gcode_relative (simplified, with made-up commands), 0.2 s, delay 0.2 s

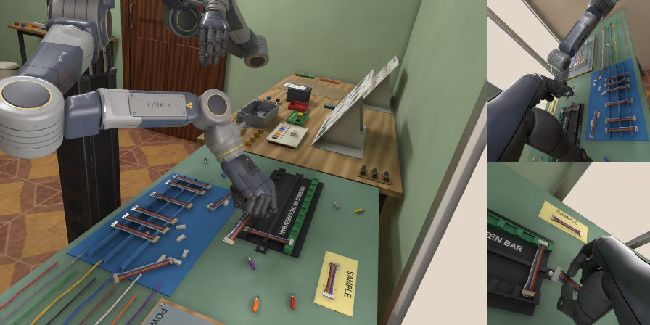R 501 -230 77, 2 0 -100, 98 -21 2, 3, tips 18 33 107, 18 58 108, 7 44 63, -10 42 57, -22 41 51. L 248 39 319, 10 -24 -97, -37 89 -26, 96, tips 15 12 123, 21 -106 124, 4 -106 125, -13 -107 122, -28 -104 102. Base. Camera 633 -815 490, -24 87 -44, 94 33 12

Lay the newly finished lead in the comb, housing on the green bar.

T1 G91 G1 X15.1 Y15.3 Z0.2 A0.2 B-0.3 C-17.4 S0.0
T1 M100 (thumb) 0.3 2.0 -1.0
T1 M100 (index) 0.6 -2.0 -1.0
T1 M100 (ring) 0.2 1.2 -1.2
